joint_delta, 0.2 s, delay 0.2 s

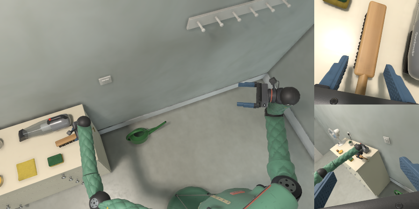R joints 62 36 -5 133 -93 89 30, 576 -175 713, 51 79 -33, 79 -58 -18, 110. L joints 51 51 -50 66 -145 90 104, 880 724 76, 1 51 -86, 99 8 7, 62. Torso joints 860. Camera 295 426 1700, 34 -19 -92, -36 -93 6

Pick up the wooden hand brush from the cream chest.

R500500501501501500500500 L493490497455496457487500
